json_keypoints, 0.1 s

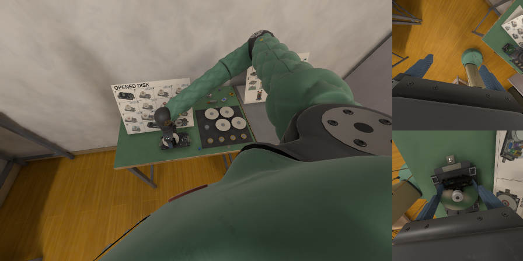R 532 -115 48, 0 1 -100, 93 -38 0, 94. L 548 499 642, 0 0 -100, 0 -100 0, 110. Base. Head -32 58. Camera 120 -33 769, 45 -28 -85, -52 -85 1
{"right": {"points": [531.5, -115.6, 167.9, 479.4, -93.2, 47.8, 584.6, -136.3, 47.9]}, "left": {"points": [548.6, 499.5, 761.8, 548.4, 434.4, 641.8, 548.3, 564.4, 641.7]}, "base": [0.0, 0.0, 0.000], "head": [-0.551, 1.008]}

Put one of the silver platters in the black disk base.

{"right": {"points": [531.1, -115.0, 159.8, 483.7, -94.4, 39.7, 579.7, -133.7, 39.8]}, "left": {"points": [548.8, 499.8, 761.8, 548.6, 434.6, 641.9, 548.5, 564.6, 641.7]}, "base": [0.0, 0.1, 0.000], "head": [-0.548, 1.007]}
